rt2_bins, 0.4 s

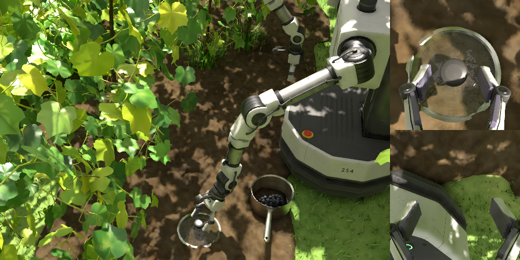R 268 -252 262, 0 1 -100, -4 -100 -1, 96. L 549 548 59, 40 41 -82, 71 -71 -1, 68. Camera 326 1671 1603, 16 -72 -67, -98 -22 0

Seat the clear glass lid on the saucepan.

0 128 128 128 128 128 128 0 129 130 125 128 128 128 74
